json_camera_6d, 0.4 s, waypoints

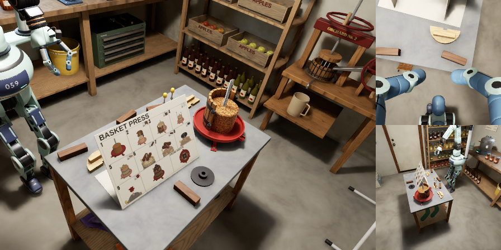R -467 -203 946, 26 85 45, -84 43 -33, 37, tips 0 -27 147, 23 14 146, -23 13 146. Base. Camera 1634, 15 -74 -66
{"arm": {"position": [-0.467, -0.203, 0.946], "rotation": [0.474, 0.297, -0.829, -0.841, 0.430, -0.327], "gripper": 0.037, "thumb": [0.000, -0.027, 0.147], "index": [0.023, 0.014, 0.146], "middle": [-0.023, 0.013, 0.146]}, "base": [0.000, 0.000, 0.000]}

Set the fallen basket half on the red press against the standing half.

{"arm": {"position": [-0.467, -0.202, 0.946], "rotation": [0.474, 0.297, -0.829, -0.841, 0.430, -0.328], "gripper": 0.038, "thumb": [0.000, -0.027, 0.147], "index": [0.023, 0.014, 0.146], "middle": [-0.023, 0.013, 0.146]}, "base": [0.001, 0.042, -0.073]}
